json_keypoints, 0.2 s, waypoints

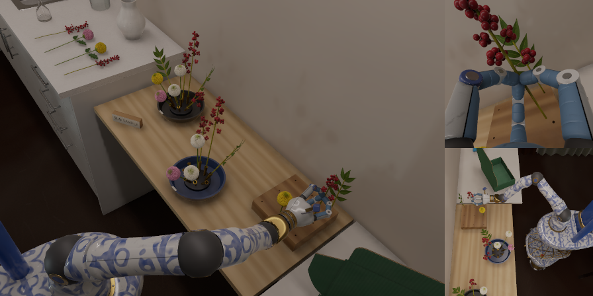R 765 -191 988, 100 1 -4, -3 -49 -87, 1, tips 0 -8 133, 9 5 133, -7 3 132. Base. Camera 39 -532 1911, 46 53 -72, 79 -60 6
{"arm": {"points": [645.3, -191.8, 993.0, 765.5, -185.9, 997.1, 764.8, -196.2, 978.8], "thumb": [0.0, -7.6, 132.5], "index": [8.7, 5.0, 132.7], "middle": [-7.3, 3.1, 132.2]}, "base": [0.0, 0.0, 0.000]}

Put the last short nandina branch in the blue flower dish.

{"arm": {"points": [641.0, -183.7, 1021.5, 761.2, -177.5, 1026.3, 760.7, -186.8, 1008.6], "thumb": [0.0, -4.7, 130.9], "index": [2.8, 1.9, 129.6], "middle": [-3.9, 2.2, 129.9]}, "base": [0.0, 0.1, 0.000]}
